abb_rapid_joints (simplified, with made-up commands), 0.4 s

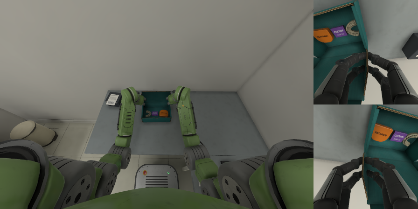R joints -9 -9 44 83 147 108 51, 585 -112 159, 48 9 -87, -24 97 -3, 0, tips 19 -9 145, 18 3 145, -18 6 146, -18 -6 146. L joints -8 6 13 105 142 117 47, 578 122 158, 48 -8 -87, 21 98 2, 0, tips 18 8 146, 18 -4 145, -18 -7 146, -18 5 146. Torso joints 764. Base. Head 0 55. Camera 105 0 799, 57 0 -82, 0 -100 0
T_ROB_R: MoveAbsJ [-9.3,-8.9,44.3,82.6,146.5,107.5,50.9], v10, fine, tool0;
T_ROB_R: g_MoveTo 0.0;
T_ROB_R: Set_thumb [18.7,-9.5,145.5];
T_ROB_R: Set_index [18.4,2.6,144.5];
T_ROB_R: Set_middle [-18.4,6.4,145.7];
T_ROB_R: Set_ring [-18.4,-5.8,145.8];
T_ROB_L: MoveAbsJ [-8.3,5.8,13.3,105.2,141.8,116.5,47.2], v10, fine, tool0;
T_ROB_L: g_MoveTo 0.0;
T_ROB_L: Set_thumb [18.5,7.8,145.8];
T_ROB_L: Set_index [18.4,-4.3,145.0];
T_ROB_L: Set_middle [-18.4,-6.7,145.6];
T_ROB_L: Set_ring [-18.4,5.4,145.6];
Set_torso [763.6];
Set_base [0.0,0.0,0.0];
Set_head [0.0,55.1];

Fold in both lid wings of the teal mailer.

T_ROB_R: MoveAbsJ [-17.9,-13.8,38.7,90.9,138.5,95.6,81.7], v100, fine, tool0;
T_ROB_R: g_MoveTo 0.1;
T_ROB_R: Set_thumb [18.6,19.0,127.7];
T_ROB_R: Set_index [18.4,-31.7,117.6];
T_ROB_R: Set_middle [-18.4,-32.4,116.1];
T_ROB_R: Set_ring [-18.4,31.5,117.0];
T_ROB_L: MoveAbsJ [-17.6,1.0,9.8,110.5,133.9,103.9,78.7], v100, fine, tool0;
T_ROB_L: Set_thumb [18.0,-21.1,127.8];
T_ROB_L: Set_index [18.4,31.6,117.6];
T_ROB_L: Set_middle [-18.4,31.5,117.7];
T_ROB_L: Set_ring [-18.4,-31.6,117.1];
Set_base [0.1,0.0,0.0];
